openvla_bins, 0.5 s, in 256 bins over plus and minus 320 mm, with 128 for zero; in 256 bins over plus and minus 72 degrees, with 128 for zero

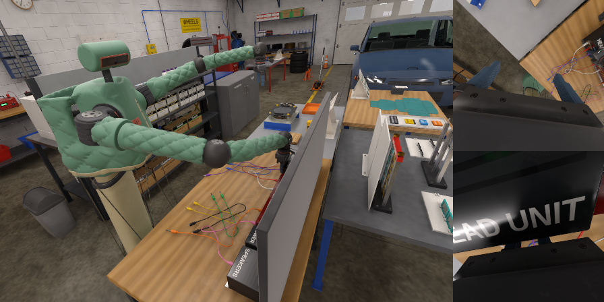R 342 112 1312, 9 87 49, -48 47 -74, 26. L 237 -474 1496, 9 87 49, 10 48 -87, 110. Base. Camera 814, -10 -87 -49

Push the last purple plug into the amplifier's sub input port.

116 109 120 129 137 133 84 128 128 128 128 128 128 255 128 128 128
